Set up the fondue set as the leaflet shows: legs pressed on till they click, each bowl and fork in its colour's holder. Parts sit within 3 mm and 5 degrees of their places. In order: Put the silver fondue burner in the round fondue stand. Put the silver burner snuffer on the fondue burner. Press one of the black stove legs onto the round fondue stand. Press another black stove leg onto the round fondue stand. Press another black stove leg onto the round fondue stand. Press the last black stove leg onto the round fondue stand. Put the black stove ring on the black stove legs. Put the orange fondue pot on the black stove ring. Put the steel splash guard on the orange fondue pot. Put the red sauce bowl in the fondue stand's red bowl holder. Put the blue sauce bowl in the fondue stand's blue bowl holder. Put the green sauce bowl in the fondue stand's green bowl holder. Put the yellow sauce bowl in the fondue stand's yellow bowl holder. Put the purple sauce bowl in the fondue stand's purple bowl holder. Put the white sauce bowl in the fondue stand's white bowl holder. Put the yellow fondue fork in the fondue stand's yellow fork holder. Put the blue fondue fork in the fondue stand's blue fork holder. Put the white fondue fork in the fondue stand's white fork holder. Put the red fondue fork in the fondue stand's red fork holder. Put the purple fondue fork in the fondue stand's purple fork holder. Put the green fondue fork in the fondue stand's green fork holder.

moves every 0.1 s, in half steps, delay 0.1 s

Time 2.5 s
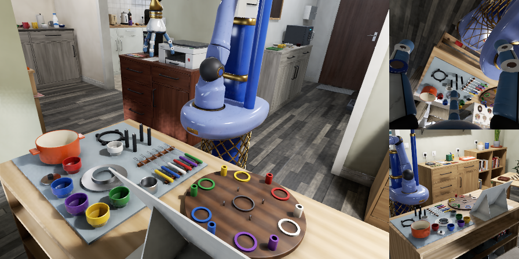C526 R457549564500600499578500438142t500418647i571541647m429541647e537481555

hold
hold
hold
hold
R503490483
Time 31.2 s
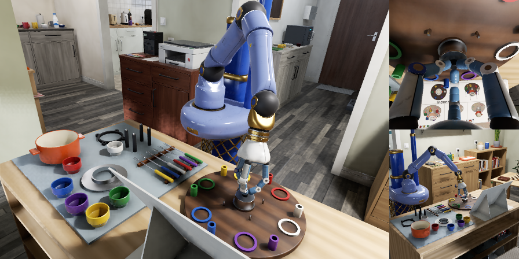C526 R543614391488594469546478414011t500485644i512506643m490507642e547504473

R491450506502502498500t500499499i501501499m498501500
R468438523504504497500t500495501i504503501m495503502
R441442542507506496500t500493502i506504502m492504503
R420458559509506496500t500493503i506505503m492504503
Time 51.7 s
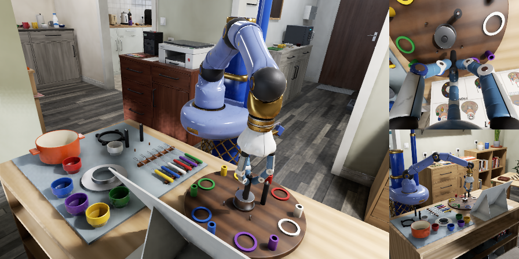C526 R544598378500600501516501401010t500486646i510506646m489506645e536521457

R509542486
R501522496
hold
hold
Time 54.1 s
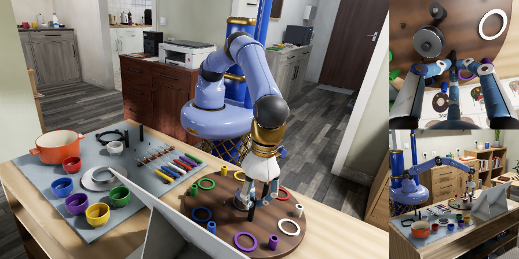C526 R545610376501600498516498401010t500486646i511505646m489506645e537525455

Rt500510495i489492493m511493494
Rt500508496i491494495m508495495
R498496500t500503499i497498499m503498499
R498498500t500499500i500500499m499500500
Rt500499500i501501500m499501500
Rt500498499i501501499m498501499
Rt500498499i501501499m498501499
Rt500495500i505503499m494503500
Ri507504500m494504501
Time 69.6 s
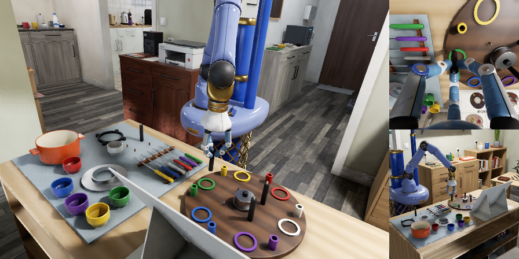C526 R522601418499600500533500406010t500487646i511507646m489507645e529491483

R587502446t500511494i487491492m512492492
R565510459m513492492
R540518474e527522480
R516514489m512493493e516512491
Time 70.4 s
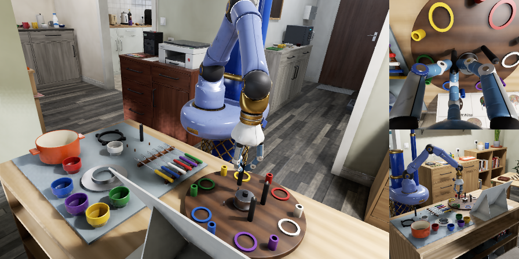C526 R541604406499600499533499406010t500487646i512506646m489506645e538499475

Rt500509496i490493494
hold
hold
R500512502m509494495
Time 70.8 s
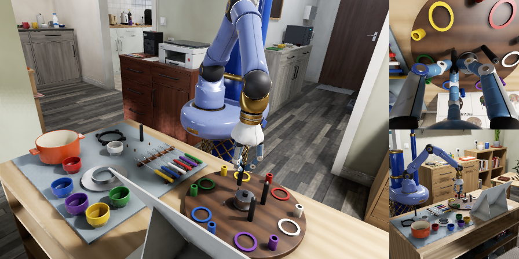C526 R541603406499600498533499406010t500487646i512506646m489506645e538498475

R498522502502500498500
R498524500
R498518500
R502514502
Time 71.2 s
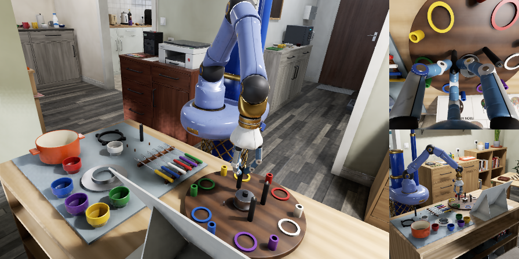C526 R541607406500600499533499406010t500487646i512506646m489506645e537500474

R500516502
R500518500
R500516500
R500510500
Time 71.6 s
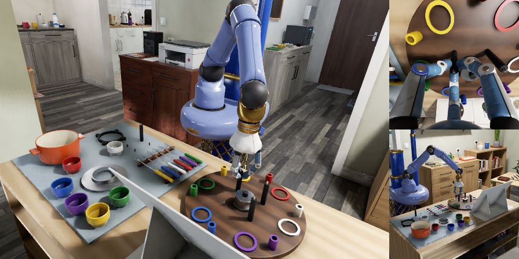C526 R541610406500600499533499406010t500487646i512506645m489506645e538501472

Rt500511495i488493494m511494494
Rt500512494i486491492m513492492
Rt500513493i485491491m514492492
R500506500
R500500500
R500494500m514491491
R500492500
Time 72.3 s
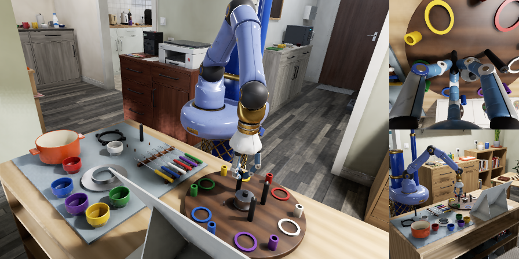C526 R541611406500600499533499406009t500487645i511506645m489506645e538501472

Rt500509496i490493494m509494495
Rt500510495i488492493m511493494
Rt500512494i486491492m512492493
R500496500t500510495i489493494m510494494
R500498500t500503498i496498498m504498498
Rt500499500i501500500m499500500
Rt500499500i501501500m499501500
R500500500t500498500i502501500m498501500
Rt500498500m498501500
Rt500495500i504502500m496503500
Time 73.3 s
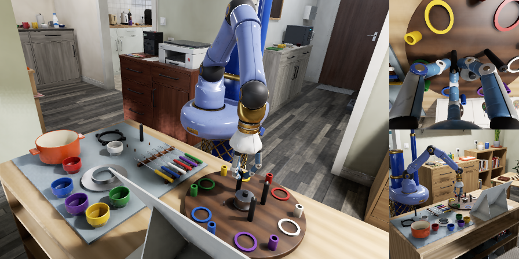C526 R541610406500600499533499406015t500484646i513507646m487507646e538501472

Ri504503500m496503500
Rt500496500i504503500m496503500
R500496502m497502501
R500472502
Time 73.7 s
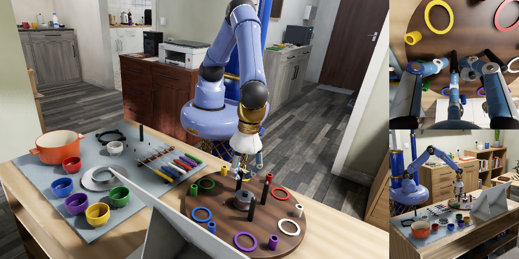C526 R541610406500600499533499406025t500479646i518510646m483510646e538501472

R495450505t500497501i503502501m497502501
R469450527t500497500
R441464550i502501500
R422480568500502500500t500499500
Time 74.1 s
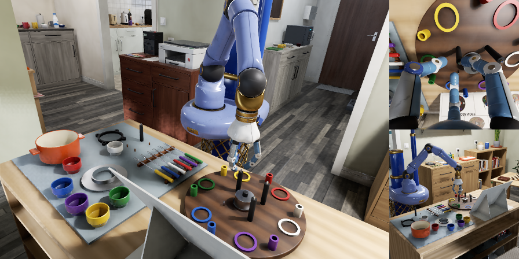C526 R537602409500600499533499406030t500477647i520512647m480512647e536497477

R415492574
R413498576
R411498577502502502500
R411498577
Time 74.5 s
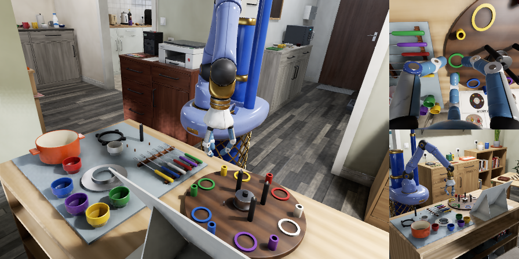C526 R520600425500600498532498405031t500476647i520512646m480512647e528488487

R413498576
R413498576502502500500
R413498576
R411500575502502502500
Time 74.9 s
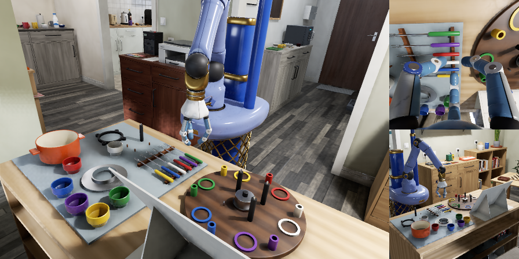C526 R499600442500600499531498405031t500476647i520512646m480512647e519482499

R413500576502502502500
R413500576
R413498574502502502500e482494524
R413498574e483496518
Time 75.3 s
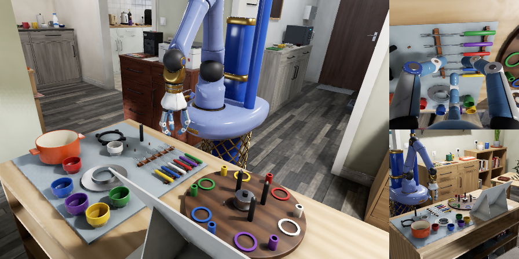C526 R483600456500600499530499405031t500476647i520512646m480512647e515481504

R415500574502502502500
R411500577
R413500576502502500500
R415500574
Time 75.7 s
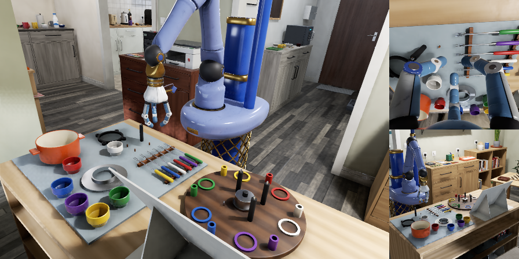C526 R463600474500600499529499404031t500476647i520512646m480512647e509480508

R418502569500502502500
R437508551
R462516534
R482514514
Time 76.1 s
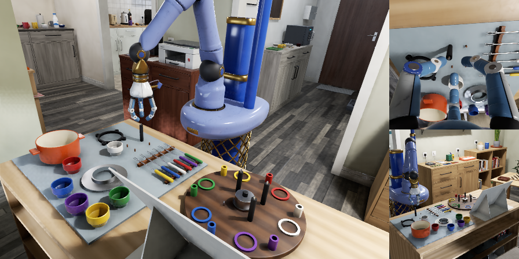C526 R451601485500600499528499404031t500476647i520512646m480512647e504481509

hold
R498500500
hold
R500504500
R500524500502502500500
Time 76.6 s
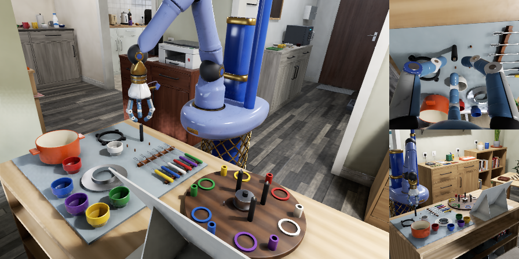C526 R449603486500600500528500404031t500476647i520512646m480512647e502482508

R500544500
R500544500
R502532500t500503500i498499500m503498500
R502520502t500505500i496498500m504497500
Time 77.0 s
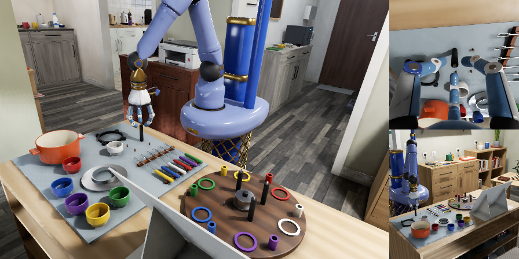C526 R449610486500600501527501404031t500476647i520512646m480512647e498485503

R500514500t500505500m504497500
Rt500502499i498499499m503498498
Rt500507498i492495497m509495496
Rt500501500i499499500m501500500
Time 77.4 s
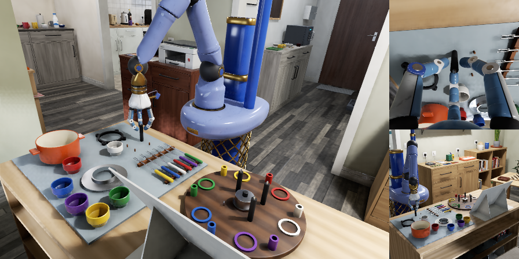C526 R449613486500600501527501404023t500481647i517510646m483509647e496486502

Rt500503501i498499501m502499501
Rt500502501i499499502m501500502
Rt500504500m503498501
Rt500501500i499499500m501500500
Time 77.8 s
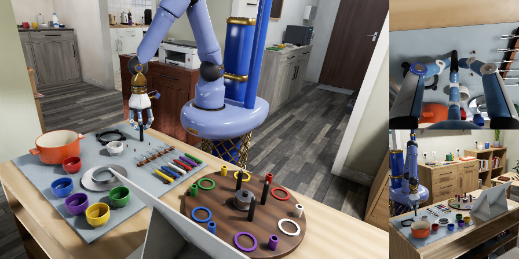C526 R449613486500600501527501404016t500484647i514508646m487508646e496486502

Rt500509496i489494494m511494494
Rt500515492i480489487m519489487
R500498500i482489488m518490488
R500492500t500512494i485491491m515491491
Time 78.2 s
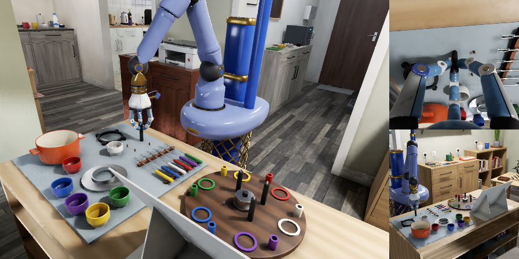C526 R449613486500600501527501404009t500488646i512507646m490506645e496486502

R500484500t500510495i486492492m513492492
R500478500i487492492m512493493
R500472500i488493493
R500466500t500509495m511494493
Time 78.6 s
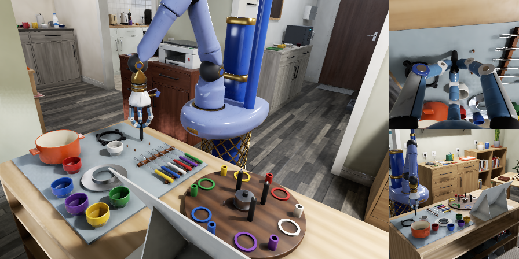C526 R449610486500600500527501404010t500488646i512507646m489506645e498485503

R500472500
R500486500
hold
Rt500510495i487492492m512493493
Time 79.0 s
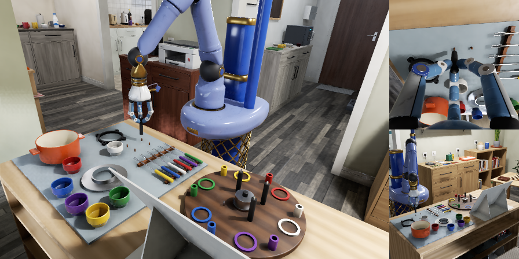C526 R449605486500600500527500404010t500487646i512507646m489506645e501483506

Rm513493493
R507492493t500511495
R518478478
R534474457
R552484433e533496489
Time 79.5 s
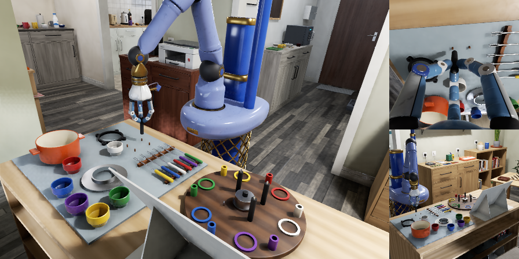C526 R451603484500600501527501404010t500488646i512507646m489506645e502482507

R563494418t500510495i488492493m512493493
R568498413
R571498415500500498500t500509496i489493494m511494494
R573500414
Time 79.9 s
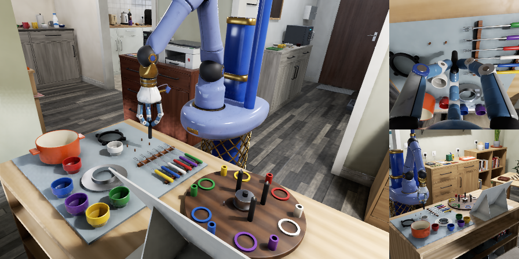C526 R465601466499600501527501404010t500488646i512507646m489506645e510482503

R570500413m510494494
R570500413
R568500413t500508496i490493494m509495495
R568500413i490494494
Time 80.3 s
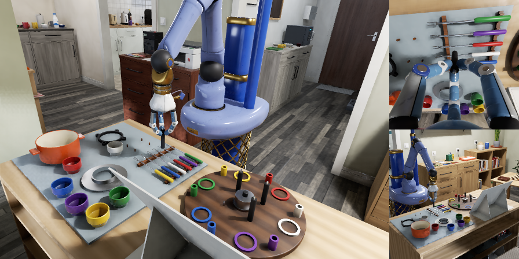C526 R478601451500600501527501404010t500488646i512507646m489506646e513483497

R570500413
R570500413e530522455
R570500413
R568500413500500498500
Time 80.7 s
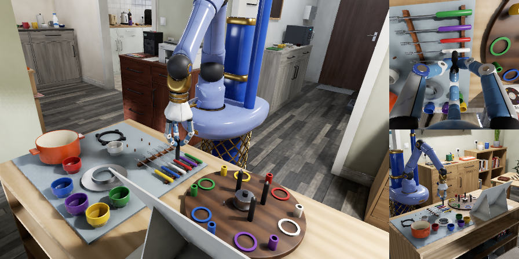C526 R493601432500600501527501404010t500488646i512507646m489506646e518487489

R568500413
R568500413
R570500413
R570500413498500498500
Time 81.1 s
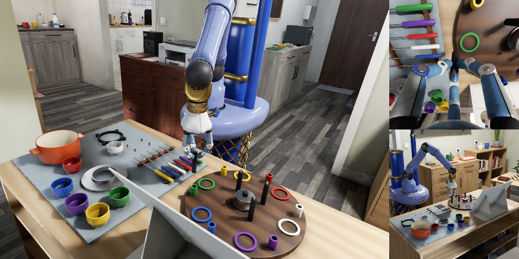C526 R509601412501600502527502404010t500488646i512507646m489506646e525496476

R568500413
R567500415
R557506430
R539516451e520542467
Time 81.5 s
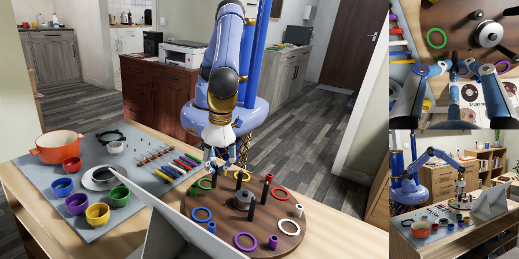C526 R522601396501600502528502404010t500488646i512507646m489506646e529504468

R521516473e515526481
R506508489
hold
R498500500
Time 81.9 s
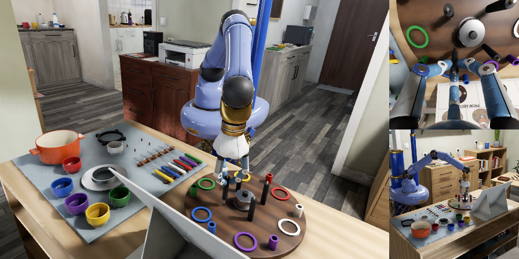C526 R528603389501600502528501404010t500488646i512507646m489506646e532510463

hold
hold
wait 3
R500510500
R502520502502502502500
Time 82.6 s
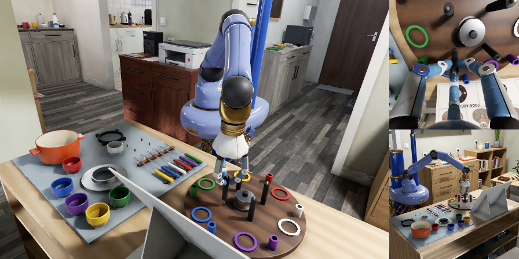C526 R527603389501600501528501404010t500488646i512507646m489506646e532510463

R502522502i491493495m509496496
R502516502
R500516502
R500518500
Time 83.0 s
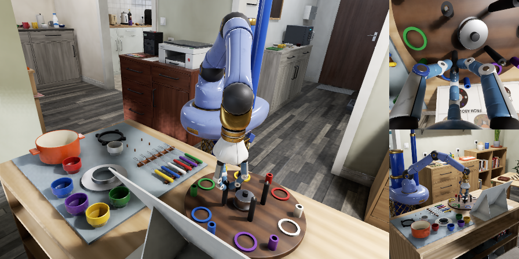C526 R528607389501600502527502404010t500488646i512507646m489507646e533512462

R500518500
R500514500i491494495m508495496
R500510502m507496496
R500508500
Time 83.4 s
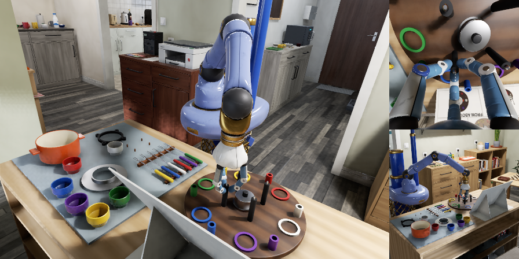C526 R528610389501600502527502404010t500488646i512507646m490507646e533513461

hold
Ri490494495m508495496
R498506500t500509495i489494494m509495495
R498498500
R500492500
R500492500t500510495i488493494m510494495
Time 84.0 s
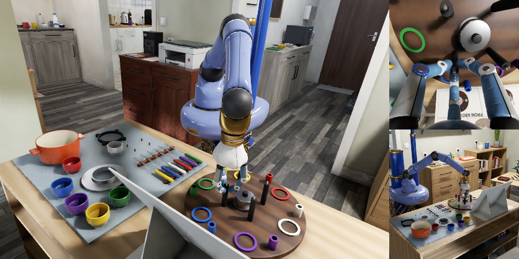C526 R528610389501600502527502404010t500488646i512507646m490506645e533513461

Rt500511494i488493493m511494494
hold
Rt500510495m510494494
Rt500508496i491495495m508495496
R500496500t500503499i497498499m503498499
R500498500t500499500i501500500m499500500
Rt500499500i501501500m499501500
Rt500498499i501501499m498501499
Rt500498499i502501499m498502499
Rt500494500i505503500m495503500
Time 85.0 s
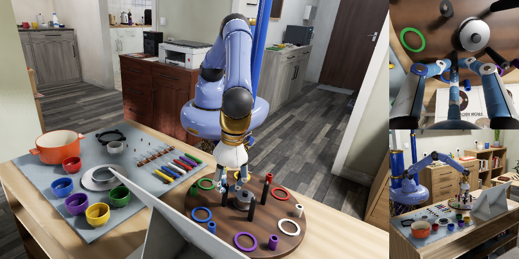C526 R528610389501600502527502404015t500485646i514508646m488507646e533513461

Rm494503501
hold
R498498500t500498500
R498478500
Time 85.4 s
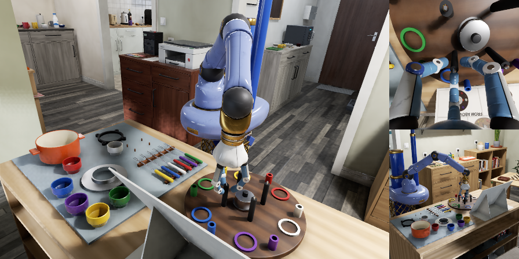C526 R528610389501600502527502404026t500479646i519510646m482510646e533513461

R498452500t500498500i501501500m498501500
R481448516t500492500i506504500m493504500
R456460537t500487500i511507500m489507500
R438476555502502500500t500483500i514509500m485509500
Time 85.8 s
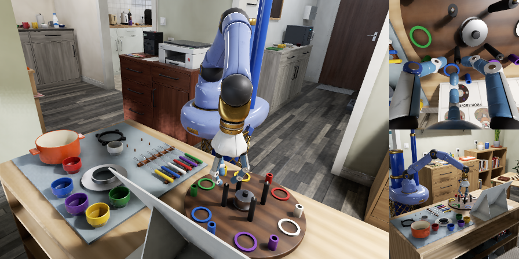C526 R525602391501600502527501404034t500475646i522512646m479512646e532509464

R432486560502504500500t500482500i516509500m484509500
R429494563t500482500i517509500m483510500
R429498563500502502500t500482500i517509500m483510500e480466534
R429498563500502502500t500482500i517510500m483510500e480470533
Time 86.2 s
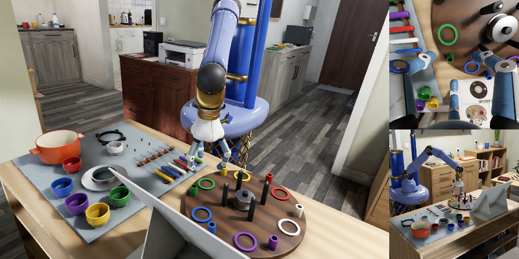C526 R509599405501600502525501403082t500450646i542524647m458524647e525498474

R429498563500504500500t500482500i517510500m483510500e478474531
R427498563t500485500i513508500m487508500e473476530
R427500563502504502500
R429498563
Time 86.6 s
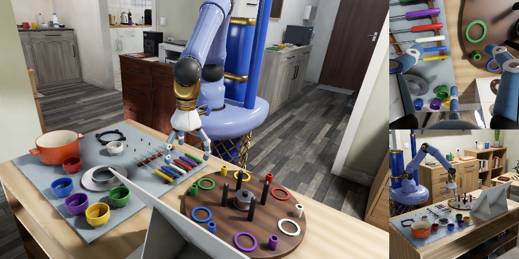C526 R494599419501600501522501403121t500431647i559534647m441534647e520493480

R429498563
R429498563500502500500
R429500563500504500500
R429500563
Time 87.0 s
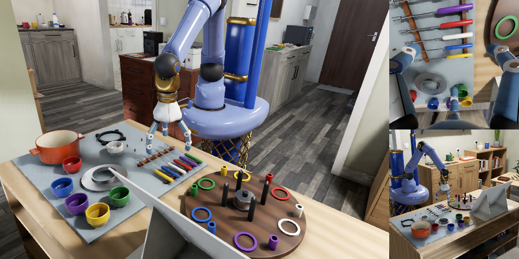C526 R479599432501600501521501402123t500430647i560535647m440535647e514489486

R429500563502504500500
R428498561
R427498563500504502500
R429498563
